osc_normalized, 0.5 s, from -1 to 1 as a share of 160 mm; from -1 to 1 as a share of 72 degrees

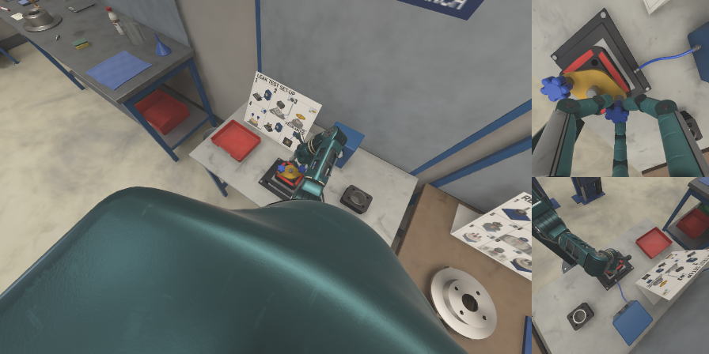R 511 102 176, 1 0 -100, 37 -93 0, 30, tips 0 -22 151, 12 7 147, -30 18 154. Base. Camera 85 35 903, 36 23 -90, 53 -85 0

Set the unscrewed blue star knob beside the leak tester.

[0.001, 0.000, -0.004, 0.006, 0.002, -0.007, 0.20, 0.000, -0.045, 0.002, 0.069, 0.039, 0.016, 0.004, -0.005, -0.001, 0.000, 0.000, 0.000]
